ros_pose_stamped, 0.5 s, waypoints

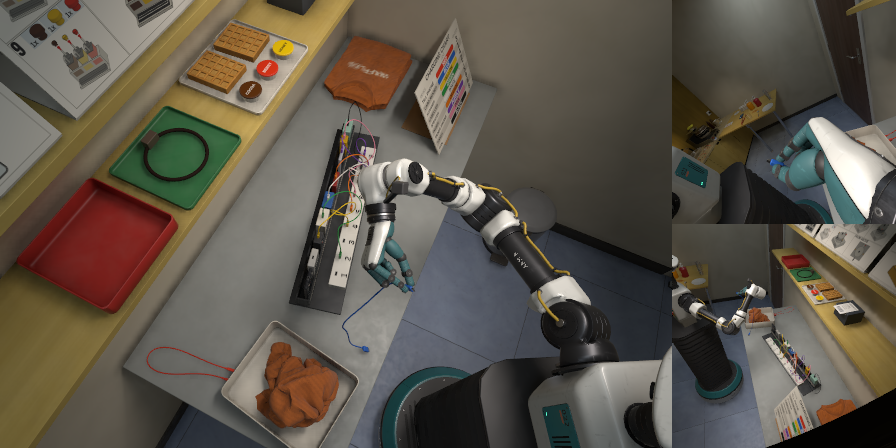R 340 -285 515, -60 68 -42, 76 65 -4, 0, tips 16 35 125, 17 52 126, 6 45 67, -10 42 59, -21 41 53. Base. Camera 510 -8 1352, -4 -45 -89, -100 5 2
pose: {position: {x: 0.3402, y: -0.2848, z: 0.5146}, orientation: {x: -0.363, y: -0.760, z: -0.212, w: 0.496}}
gripper: {position: 0.0000}
thumb: {thumb_x: 0.0159, thumb_y: 0.0348, thumb_z: 0.1247}
index: {index_x: 0.0165, index_y: 0.0519, index_z: 0.1256}
middle: {middle_x: 0.0062, middle_y: 0.0445, middle_z: 0.0666}
ring: {ring_x: -0.0097, ring_y: 0.0417, ring_z: 0.0593}
little: {little_x: -0.0211, little_y: 0.0406, little_z: 0.0532}
base: {forward: 0.0000, left: 0.0000, turn_left: 0.000}

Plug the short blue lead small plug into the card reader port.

pose: {position: {x: 0.3073, y: -0.3913, z: 0.5030}, orientation: {x: -0.373, y: -0.763, z: -0.216, w: 0.481}}
thumb: {thumb_x: 0.0180, thumb_y: 0.0496, thumb_z: 0.1206}
index: {index_x: 0.0188, index_y: 0.0395, index_z: 0.1216}
middle: {middle_x: 0.0063, middle_y: 0.0445, middle_z: 0.0640}
ring: {ring_x: -0.0098, ring_y: 0.0428, ring_z: 0.0565}
little: {little_x: -0.0212, little_y: 0.0418, little_z: 0.0510}
base: {forward: -0.0001, left: -0.0001, turn_left: 0.000}
